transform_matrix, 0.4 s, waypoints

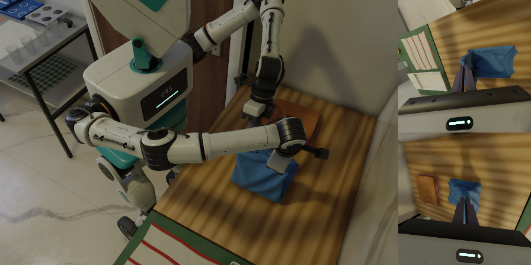R 541 80 213, -9 35 -93, 9 -93 -36, 6. L 424 74 209, 8 -31 -95, -10 94 -32, 4. Base. Camera 706 -500 1013, -42 49 -77, 77 64 -1
right matrix: 0.992 0.091 -0.089 0.541 0.117 -0.929 0.350 0.080 -0.051 -0.358 -0.932 0.213; gripper: 0.006
left matrix: -0.991 -0.100 0.084 0.424 -0.121 0.942 -0.314 0.074 -0.047 -0.321 -0.946 0.209; gripper: 0.004
base: 0.000 0.000 0.000

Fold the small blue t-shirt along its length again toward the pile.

right matrix: 0.991 0.098 -0.092 0.541 0.127 -0.908 0.400 0.099 -0.044 -0.408 -0.912 0.210; gripper: 0.007
left matrix: -0.990 -0.103 0.092 0.424 -0.130 0.923 -0.363 0.094 -0.048 -0.371 -0.927 0.207; gripper: 0.003
